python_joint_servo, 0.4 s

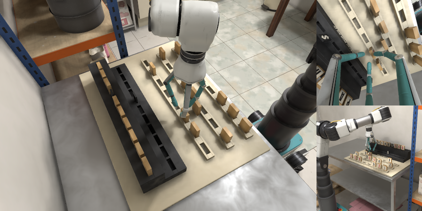R joints 111 36 -117 99 -82 70 119, 529 -105 913, 7 0 -100, -49 87 -4, 34, tips 0 -23 199, 20 11 199, -20 12 199. Torso joints 338. Base. Camera 749 209 1457, -23 -53 -81, -89 46 -5
arm.servo_j([1.934, 0.629, -2.050, 1.727, -1.425, 1.216, 2.083])
arm.gripper.move(0.034)
arm.move_thumb(0.000, -0.023, 0.199)
arm.move_index(0.020, 0.011, 0.199)
arm.move_middle(-0.020, 0.012, 0.199)
torso.move(0.338)
base.move(0.000, 0.000, 0.000)

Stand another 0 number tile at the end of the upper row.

arm.servo_j([1.915, 0.621, -2.054, 1.733, -1.440, 1.198, 2.099])
arm.gripper.move(0.033)
arm.move_middle(-0.020, 0.011, 0.199)
